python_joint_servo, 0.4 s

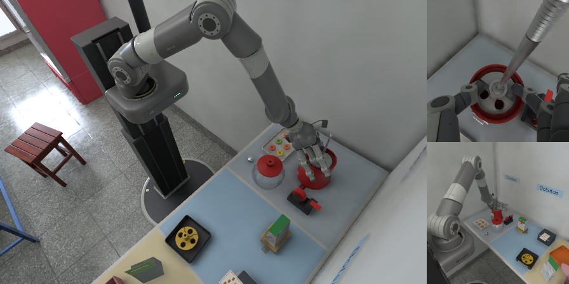R joints -28 54 4 101 28 -21 69, 689 359 161, 61 28 -74, 49 -87 9, 52, tips 0 -38 176, 30 114 166, 0 37 178, -30 112 167. Torso joints 972. Base. Camera 844 -280 1012, -49 37 -79, 70 71 -10
arm.servo_j([-0.489, 0.939, 0.077, 1.765, 0.483, -0.374, 1.209])
arm.gripper.move(0.052)
arm.move_thumb(0.000, -0.038, 0.176)
arm.move_index(0.030, 0.114, 0.166)
arm.move_middle(0.000, 0.037, 0.178)
arm.move_ring(-0.030, 0.112, 0.167)
torso.move(0.972)
base.move(0.000, 0.000, 0.000)

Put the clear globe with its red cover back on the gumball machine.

arm.servo_j([-0.478, 0.880, 0.088, 1.840, 0.482, -0.394, 1.218])
arm.gripper.move(0.054)
arm.move_thumb(0.000, -0.040, 0.176)
arm.move_index(0.030, 0.124, 0.158)
arm.move_middle(0.000, 0.038, 0.178)
arm.move_ring(-0.030, 0.124, 0.157)
